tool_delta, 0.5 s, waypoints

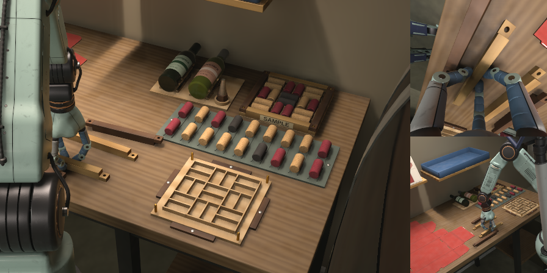R -297 896 1021, -2 100 -4, 38 5 92, 19, tips 0 -21 147, 13 9 145, -13 9 145. Base. Camera 915, 2 62 78, 100 -3 0

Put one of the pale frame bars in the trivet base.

R496498467500500500485t500509497i499494499m501494499 B500500500
